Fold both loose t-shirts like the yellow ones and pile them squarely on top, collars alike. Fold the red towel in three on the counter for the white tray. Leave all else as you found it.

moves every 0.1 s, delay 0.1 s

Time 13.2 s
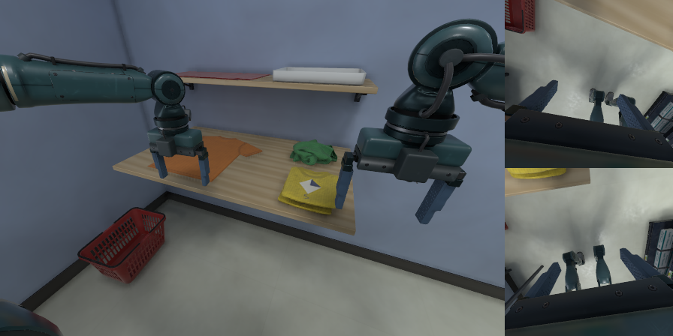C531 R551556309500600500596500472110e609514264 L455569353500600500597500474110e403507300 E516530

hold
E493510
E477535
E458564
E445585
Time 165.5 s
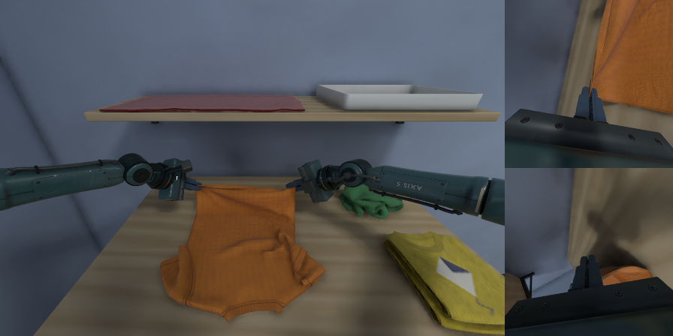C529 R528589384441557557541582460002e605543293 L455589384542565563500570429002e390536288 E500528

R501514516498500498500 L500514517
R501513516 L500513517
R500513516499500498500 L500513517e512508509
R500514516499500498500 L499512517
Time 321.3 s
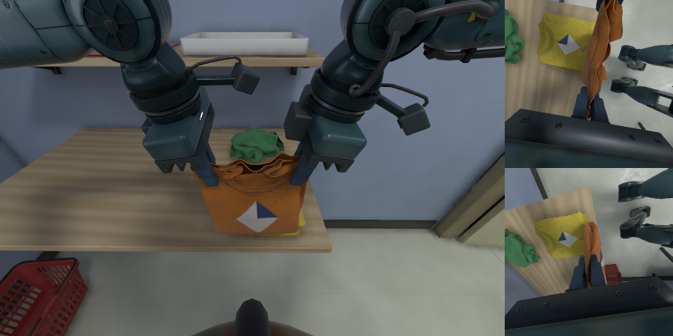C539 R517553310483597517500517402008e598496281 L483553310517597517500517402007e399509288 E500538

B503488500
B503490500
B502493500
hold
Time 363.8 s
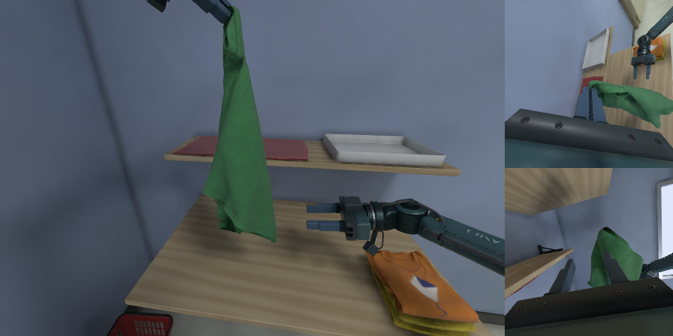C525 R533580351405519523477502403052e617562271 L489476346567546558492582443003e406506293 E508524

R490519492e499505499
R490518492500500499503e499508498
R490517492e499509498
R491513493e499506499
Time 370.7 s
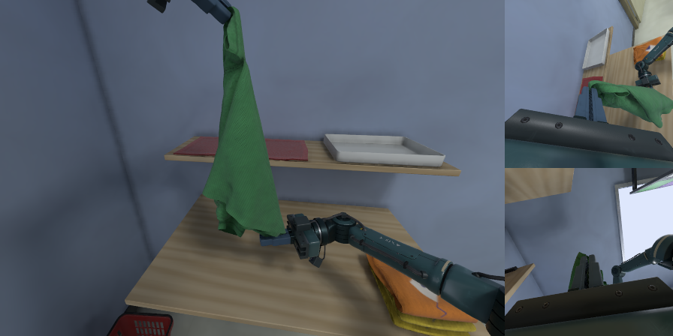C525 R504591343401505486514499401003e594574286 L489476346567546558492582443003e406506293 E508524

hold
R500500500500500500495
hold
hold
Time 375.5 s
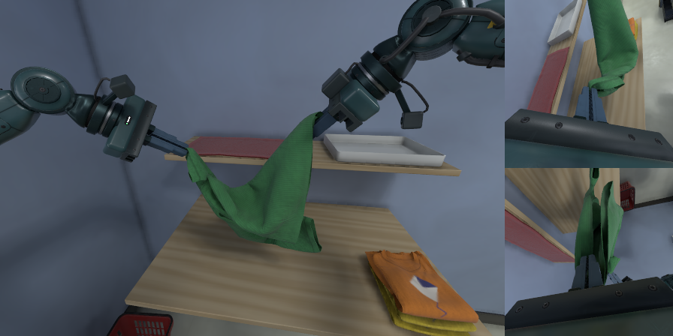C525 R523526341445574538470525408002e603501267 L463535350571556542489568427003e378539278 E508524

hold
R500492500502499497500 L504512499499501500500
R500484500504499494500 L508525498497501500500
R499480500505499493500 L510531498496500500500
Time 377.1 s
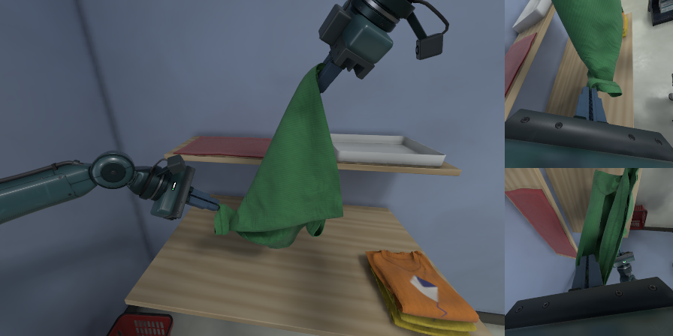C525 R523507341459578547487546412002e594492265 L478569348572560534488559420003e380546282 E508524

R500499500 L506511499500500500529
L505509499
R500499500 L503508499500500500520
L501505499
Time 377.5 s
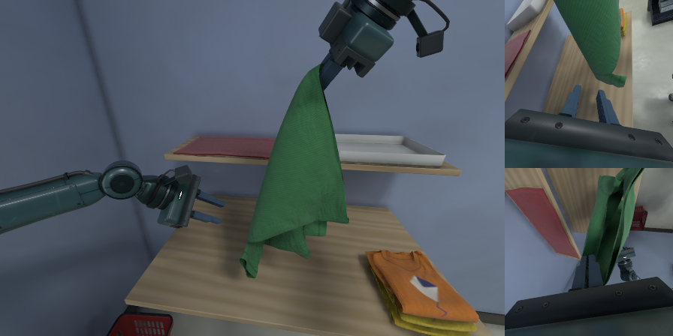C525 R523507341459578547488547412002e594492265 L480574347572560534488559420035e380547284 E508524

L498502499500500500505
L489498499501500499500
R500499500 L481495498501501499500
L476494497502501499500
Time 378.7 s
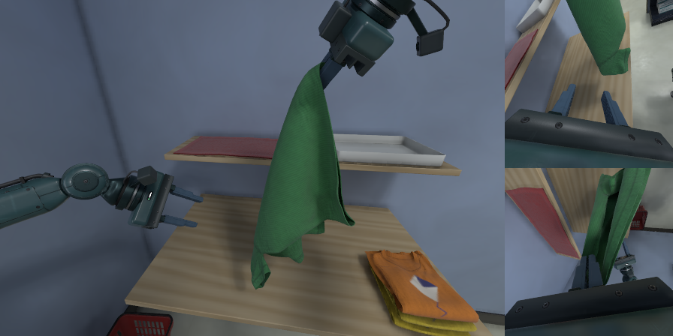C525 R523507341459578547488547412002e593492265 L467572345575557534488562422049e374548272 E508524

hold
hold
hold
hold
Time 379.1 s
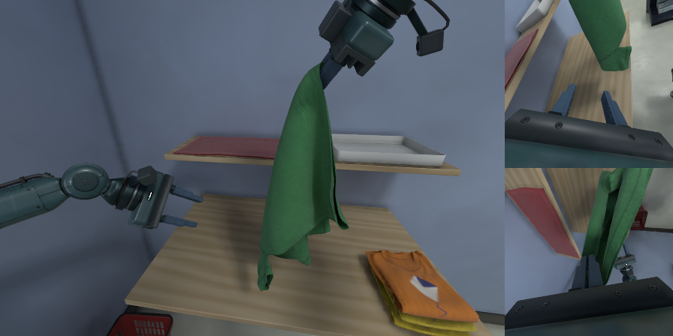C525 R523507341459578547488547412002e593492265 L467572345575557534488562422049e374548272 E508524

hold
hold
hold
hold
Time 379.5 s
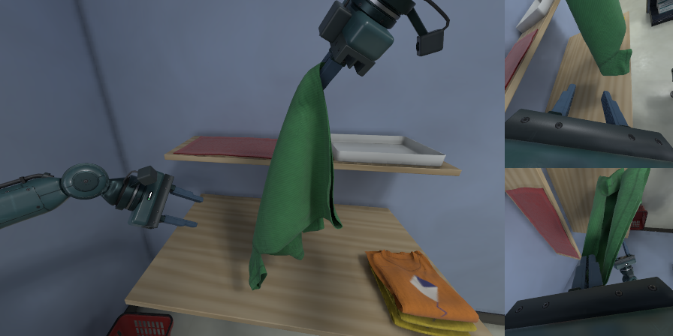C525 R523507341459578547488547412002e593492265 L467572345575557534488562422049e374548272 E508524

hold
hold
hold
hold
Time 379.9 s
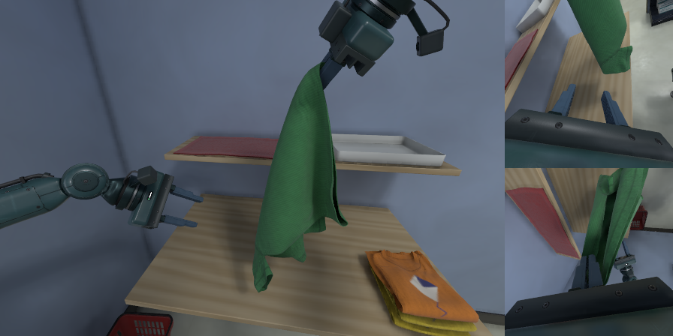C525 R523507341459578547488547412002e593492265 L467572345575557534488562422049e374548272 E508524

hold
hold
hold
hold
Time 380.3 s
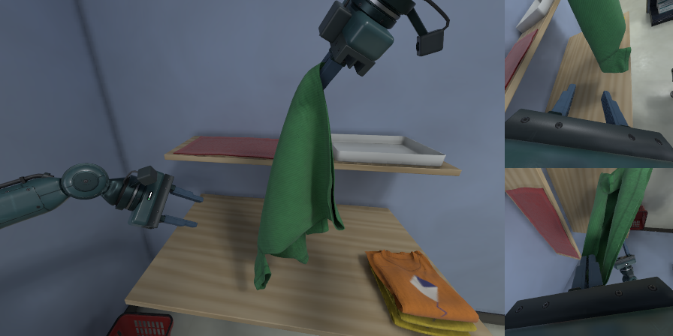C525 R523507341459578547488547412002e593492265 L467572345575557534488562422049e374548272 E508524

hold
hold
hold
hold
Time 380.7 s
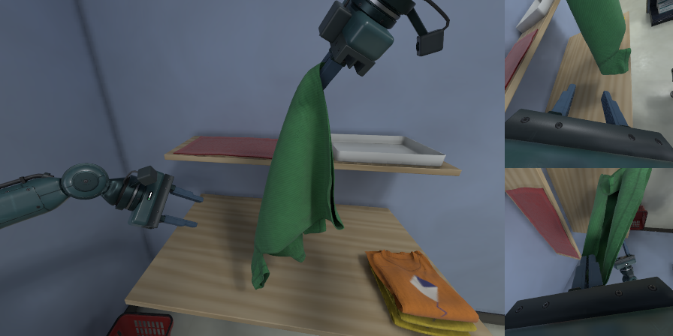C525 R523507341459578547488547412002e593492265 L467572345575557534488562422049e374548272 E508524

hold
hold
hold
hold
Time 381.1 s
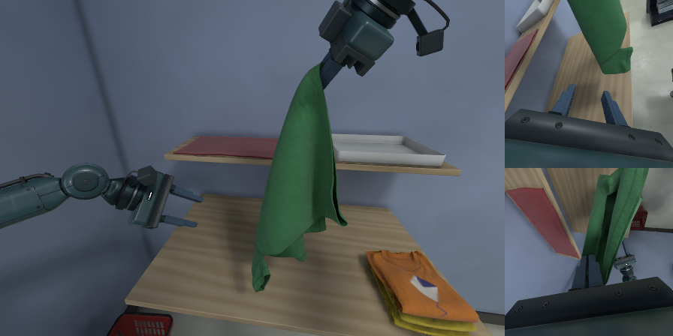C525 R523507341459578547488547412002e593492265 L467572345575557534488562422049e374548272 E508524

hold
hold
hold
hold
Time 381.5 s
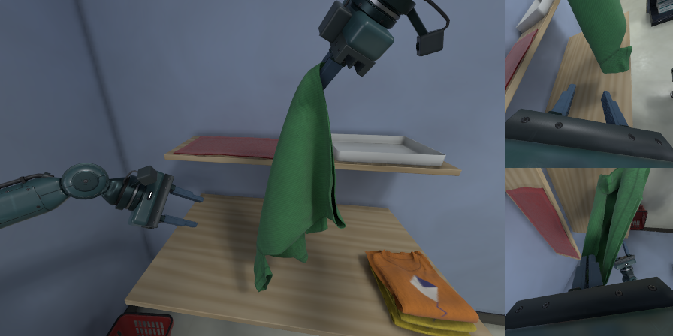C525 R523507341459578547488547412002e593492265 L467572345575557534488562422049e374548272 E508524

hold
hold
hold
hold
hold
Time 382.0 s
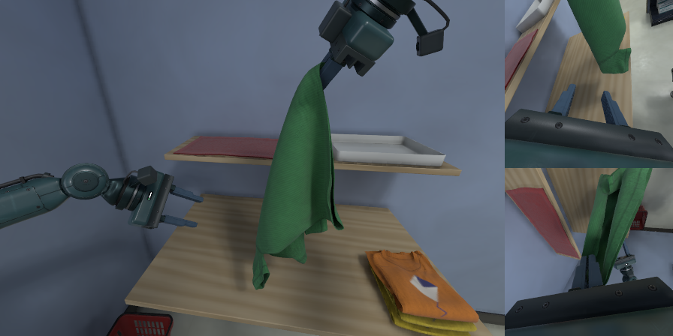C525 R523507341459578547488547412002e593492265 L467572345575557534488562422049e374548272 E508524

hold
hold
hold
hold
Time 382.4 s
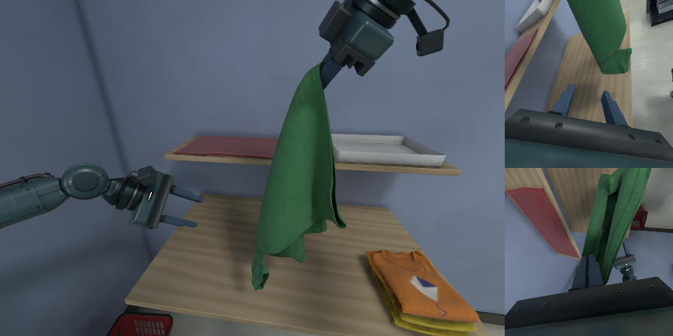C525 R523507341459578547488547412002e593492265 L467572345575557534488562422049e374548272 E508524

hold
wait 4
R500500500499502501500
R499500500498504502500
R499499501497506504500
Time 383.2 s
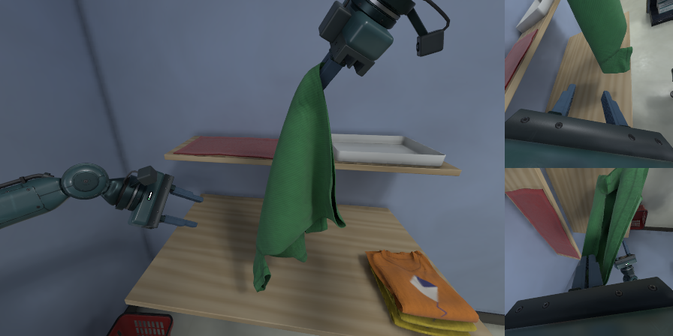C525 R523507341460578547486546412002e593491265 L467572345575557534488562422049e374548272 E508524

R499499501497508505500
R499500501496509506500
R499500501495510506500
R499500501494511507500e497495497
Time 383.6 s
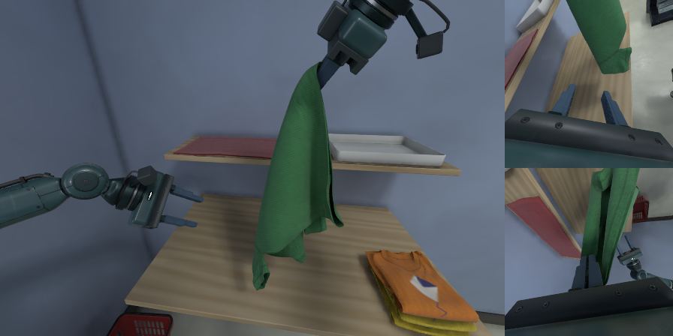C525 R523507342459578548472539412002e593491265 L467572345575557534488562422049e374548272 E508524

R499500501494512507500
R499500501494512507500
R499500501494511507500
R499500501494511507500
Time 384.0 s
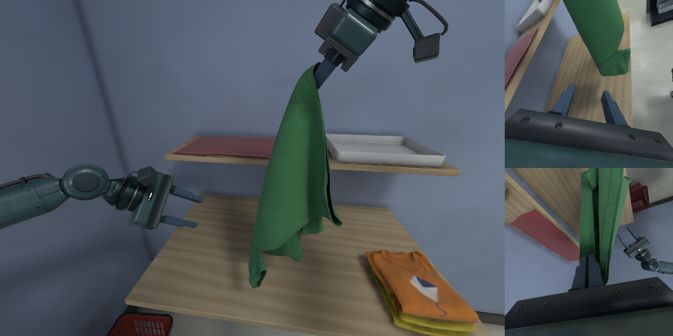C525 R522507342460578548454527416002e592489264 L467572345575557534488562422049e374548272 E508524

R499500501494511507500
R499500502494512507500
R499500502494512507500
R499500501495511507500
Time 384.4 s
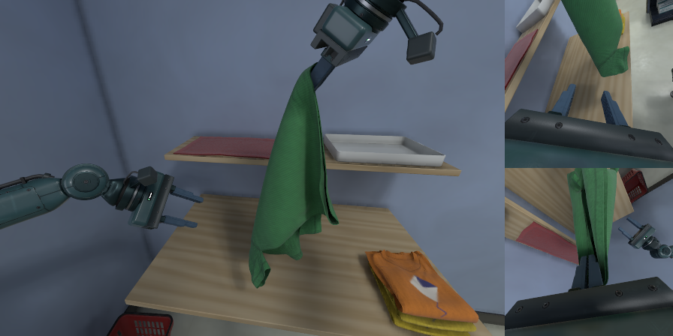C525 R522507343460578547438515423002e590489264 L467572345575557534488562422049e374548272 E508524

R500499501495511507500
R500499501494511507500
R499500501494511507500
R498500502494512507500
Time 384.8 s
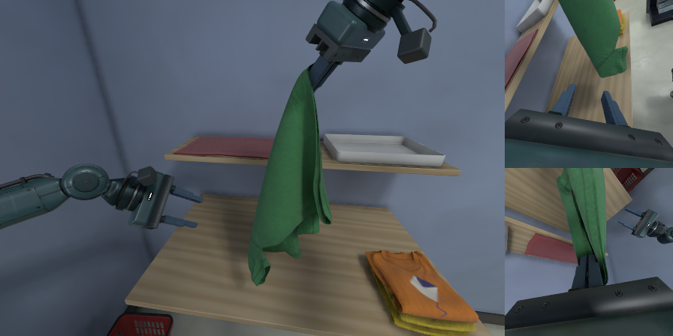C525 R522507344459578547425501434002e590488263 L467572345575557534488562422049e374548272 E508524

R498500501494512507500
R499500501494511507500
R500500501495511507500
R500500502495511507500e496495496
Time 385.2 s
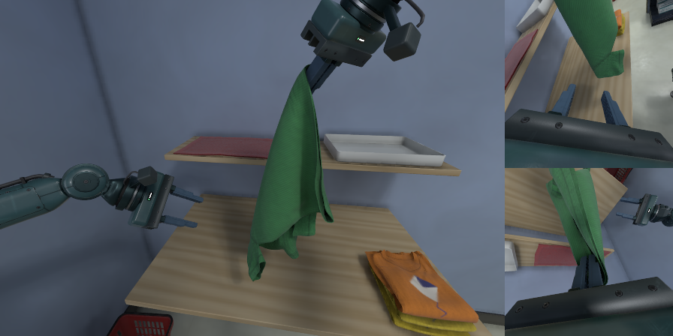C525 R521507344459578547416488448002e588487263 L467572345575557534488562422049e374548272 E508524

R499500501494511507500
R498499501494511507500
R499500501494512507500
R499500501494512507500
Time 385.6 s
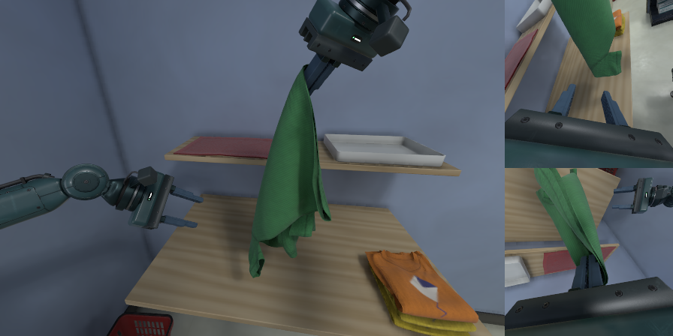C525 R521507345459578547410475464002e587485262 L467572345575557534488562422049e374548272 E508524

R499500501494511507500
R499500502495511507500
R499499502495511507500
R499499501494511507500
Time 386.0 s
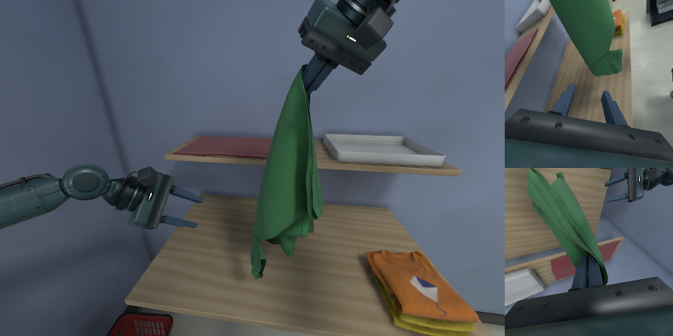C525 R520507345459578548409463482002e585484261 L467572345575557534488562422049e374548272 E508524

R499500501494511507500
R499501501494512507500
R499500501494512507500
R499499501494511507500
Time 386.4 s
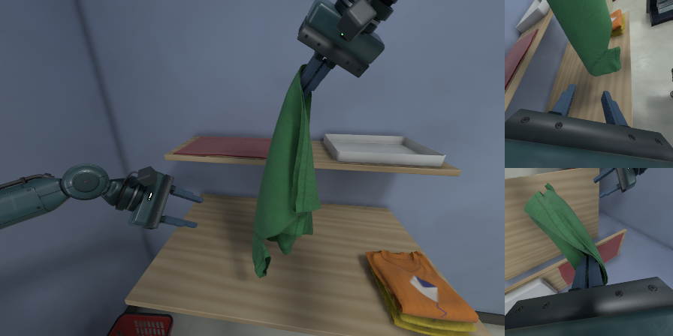C525 R520507346460578548412453502002e584484261 L467572345575557534488562422049e374548272 E508524

R499500501495511507500
R499500502495511507500e501501503
R499500501494511507500
R500500501494511507500
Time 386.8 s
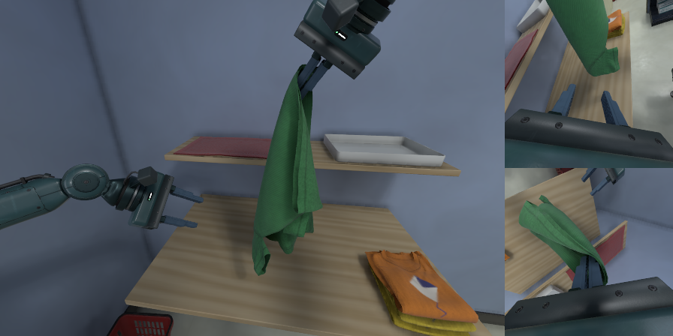C525 R519507347459578548419445520002e583483261 L467572345575557534488562422049e374548272 E508524

R499500501494511507500 L500500500
R499500501495510506500
R499500501496509505500
R499500501496507504500
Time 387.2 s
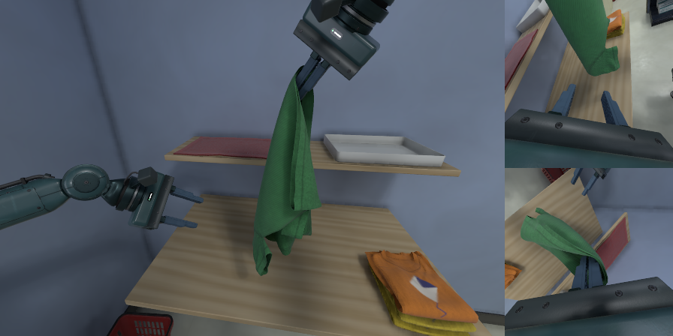C525 R519507347459578548428440536002e582483261 L467573345575557534488562422049e374548272 E508524

R500500501497505503500e500502503
hold
R500500500
hold
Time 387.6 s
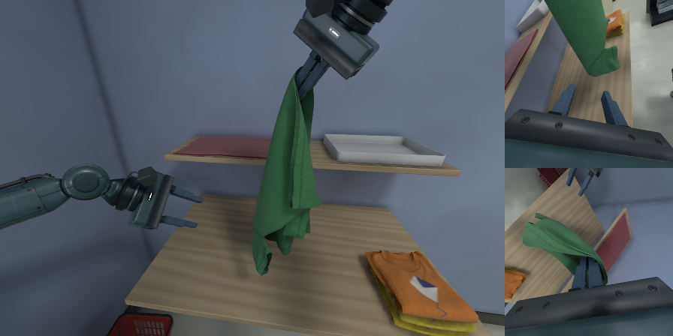C525 R519507347460578547433439543002e582483261 L467572345575557534488562422049e374548272 E508524

hold
hold
hold
hold
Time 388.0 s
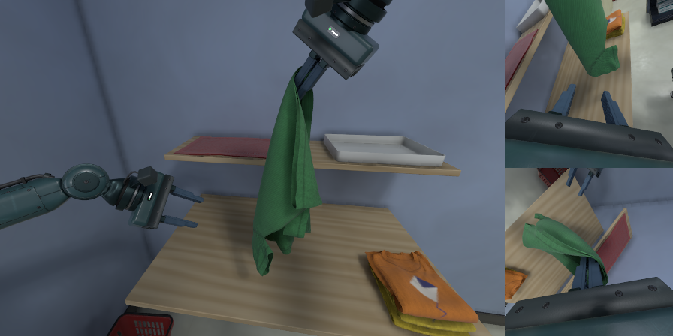C525 R519507347460578547433439543002e582483261 L467572345575557534488562422049e374548272 E508524

hold
hold
hold
hold
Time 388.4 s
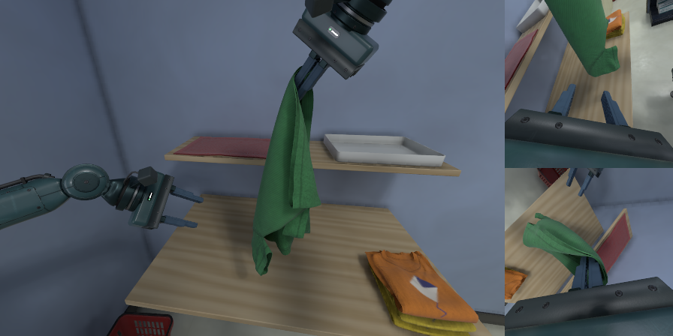C525 R519507347460578547433439542002e582483261 L467572345575557534488562422049e374548272 E508524

hold
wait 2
L501499498497499499500
L501498495494497497500
L503496493491496495500
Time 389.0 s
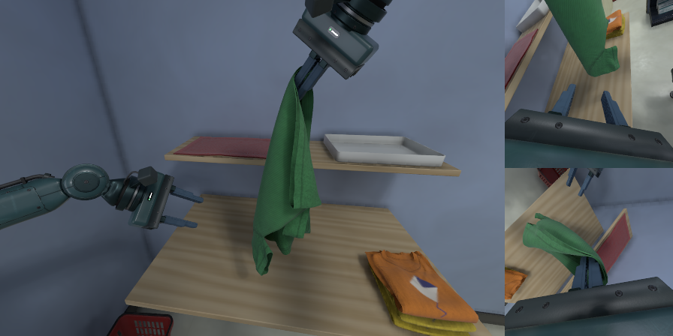C525 R519507347460578547433439542002e582483261 L467572345575557533489560421049e374548272 E508524

L504495491488495494500
L506494489486494493500
L508492487484494492500
L510491487484495492500
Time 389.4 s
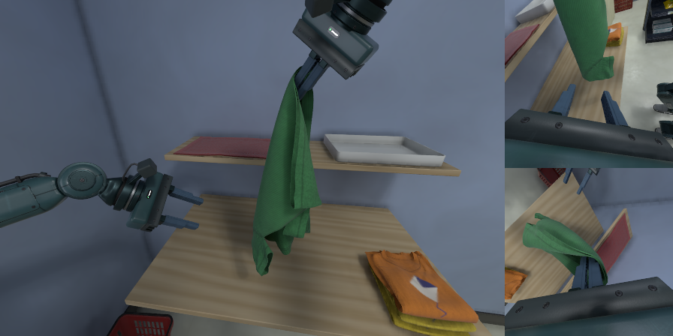C525 R519507347460578547433439542002e582483261 L469570341578556530500547412049e374548271 E508524

L511491488485496492497
L512491489487497493497
L513491489489498494500
L514491490491499495500
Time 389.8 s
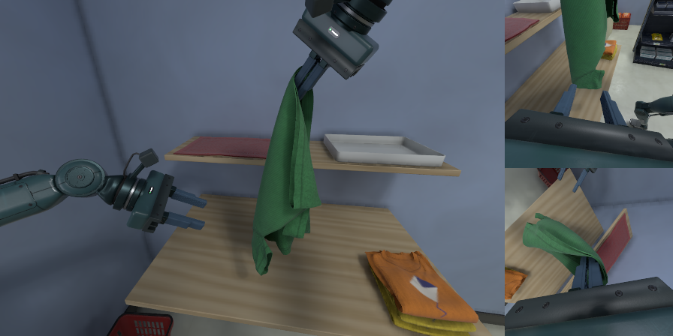C525 R519507347460578547433439542002e582483261 L473567336582552523511526404046e374547272 E508524

L515490491493500495500
L516490492495502495500e503497508
L517490492497503495500e505497510
L519489492497504496500e507498513
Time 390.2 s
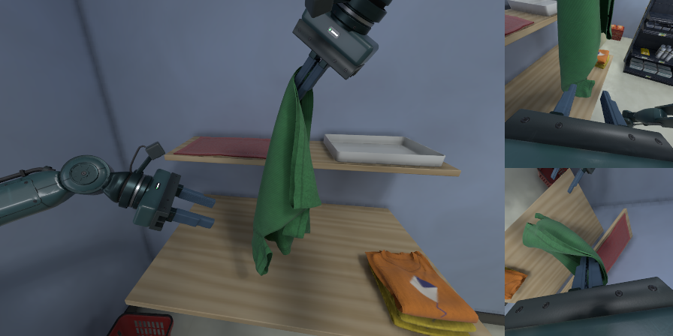C525 R519507347460578547433439542002e582483261 L480563332586548518512514402046e375547275 E508524

L521489492497504497500e509499514
L522488493498505497500e510498515
L523488493497505496500e512497517
L522489494497505497500
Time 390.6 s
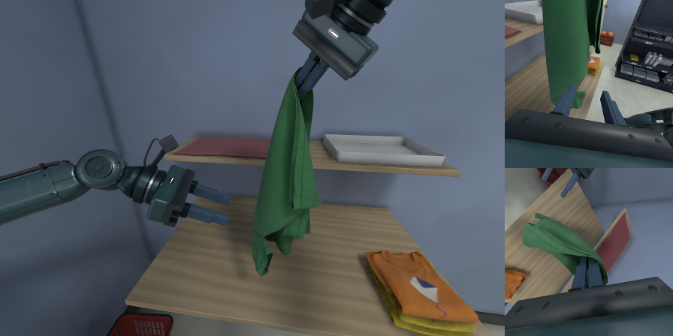C525 R519507347460578547433439543002e582483261 L488558329589544511507510401046e379546281 E508524

L520490495498504497500
L516492496499503498500
L511495498499502499500
L506497499
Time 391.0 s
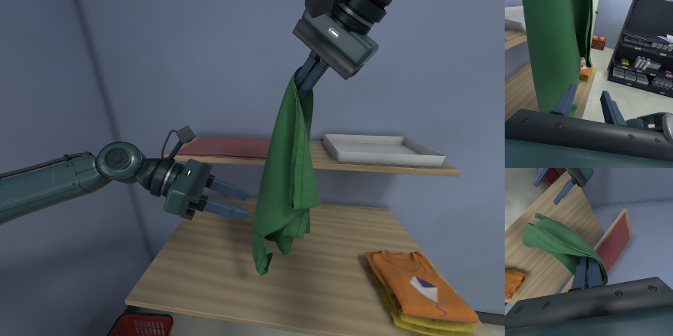C525 R519507347460578547433439543002e582483261 L497553327591541504501506400046e383545287 E508524

hold
hold
hold
L502499500500498499497
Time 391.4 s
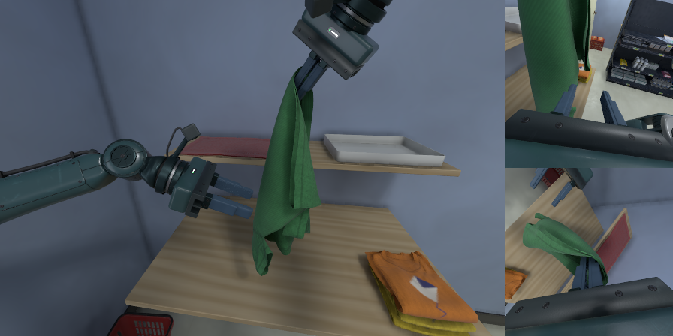C525 R519507347460578547433439542002e582483261 L499553327591541503500506400046e384545289 E508524

L504498499499496498495
L506497499498493498500
L509496499498490497500
L511496499498488497500
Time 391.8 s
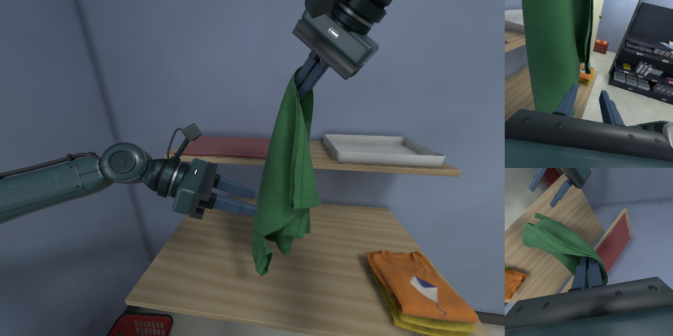C525 R519507347460578547433439542002e582483261 L501552327592538509508504400041e384544288 E508524

L512496499498488496496
L513497499498489496500
L513498499498491497500
L513498499499493498500e509483506
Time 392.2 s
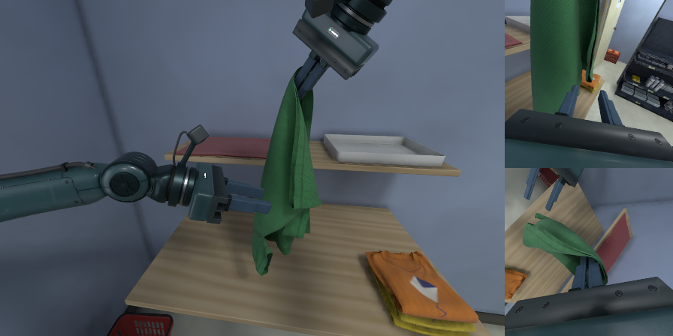C525 R519507347460578547433439542002e582483261 L506550326591534524525501403037e385539289 E508524

L513498500499495499500e508486507
L512499500e511493509
L512501501e511497510
L512502502e510499510
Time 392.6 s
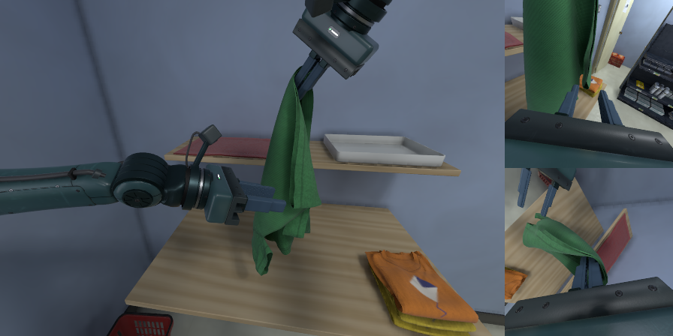C525 R519507347460578547433439542002e582483261 L511550326590533529531500405037e389533292 E508524

L513503503e512500511
L512504503e511501510
L512504504e509501509
L512505505
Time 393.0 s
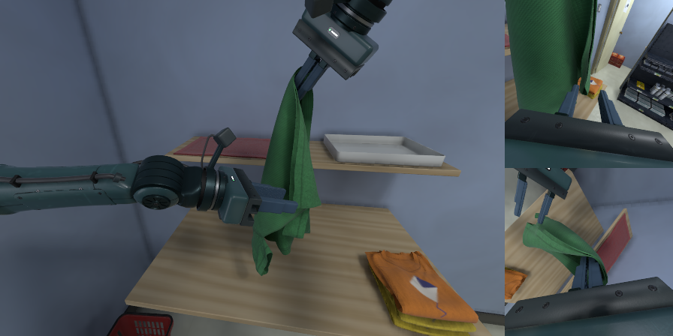C525 R519507347460578547433439542002e582483261 L517551328590533529531500405037e393533296 E508524

L512506505
L511506505
L509505504
L507504503
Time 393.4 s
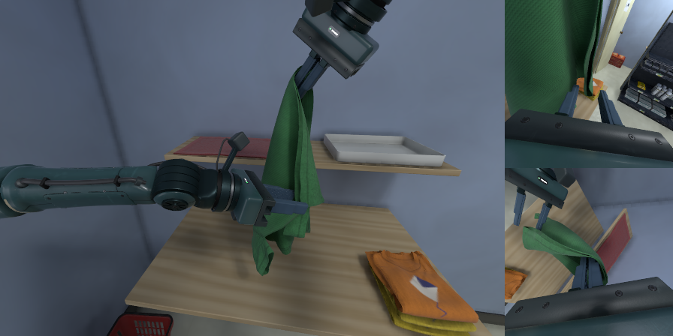C525 R519507347460578547433439542002e582483261 L522553330590533529531500405037e398534300 E508524

L505503503
hold
hold
hold
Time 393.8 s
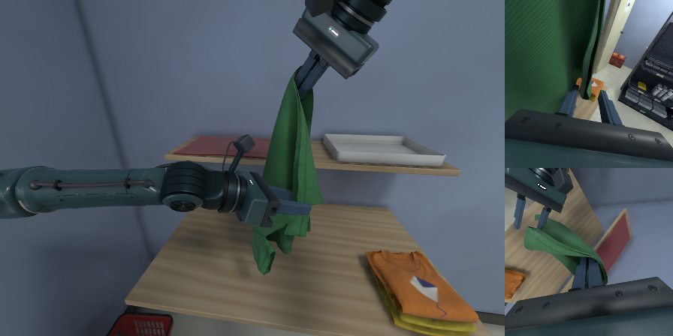C525 R519507347460578547433439542002e582483261 L523554331590533529531500405037e400536302 E508524

hold
hold
hold
hold
